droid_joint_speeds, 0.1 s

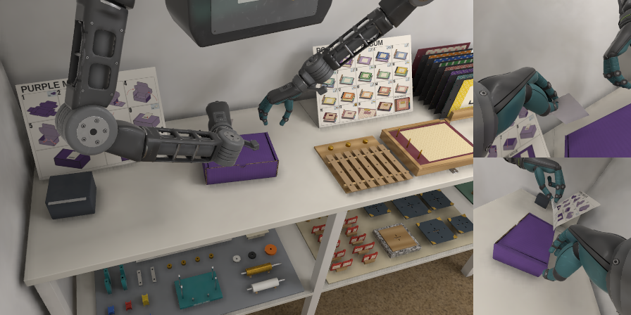R joints -20 69 -55 114 -67 7 85, 131 -200 127, -3 18 -98, 35 92 16, 41, tips 15 19 124, 21 75 126, 4 75 125, -12 76 122. L joints -22 30 -80 98 72 71 -67, 132 3 199, 69 -20 -70, -67 20 -71, 0, tips 15 -40 123, 24 -51 125, 7 -52 125, -10 -43 55. Torso joints 763. Base. Camera -752 426 908, 66 -36 -66, -46 -89 3

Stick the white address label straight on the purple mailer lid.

[0.00, 0.00, 0.00, 0.00, 0.00, 0.00, 0.00, 0.57, 0.000, 0.000, 0.000, 0.000, 0.000, 0.000, 0.000, 0.000, 0.000, 0.000, 0.000, 0.000, -0.06, -0.69, -0.03, -0.55, -0.12, 0.00, -0.14, 1.00, 0.000, 0.000, 0.000, 0.000, 0.000, 0.000, 0.000, 0.000, 0.000, 0.000, 0.000, 0.000, 0.000, 0.000, 0.000, 0.00]
